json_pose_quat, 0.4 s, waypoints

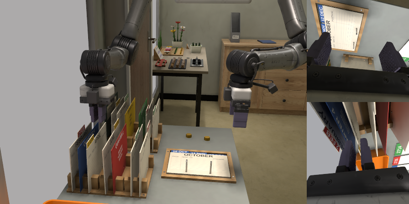R 515 -365 215, 7 1 -100, 10 99 1, 13. L 472 69 216, 0 0 -100, 100 -3 0, 94. Camera 1449 -102 593, -94 -9 -32, -10 100 0
{"right": {"position": [0.515, -0.365, 0.215], "rotation": [0.034, 0.051, 0.998, 0.005], "gripper": 0.013}, "left": {"position": [0.472, 0.069, 0.216], "rotation": [0.001, -0.716, -0.698, 0.002], "gripper": 0.094}}

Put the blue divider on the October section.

{"right": {"position": [0.514, -0.400, 0.188], "rotation": [0.001, 0.015, 1.000, 0.003]}}
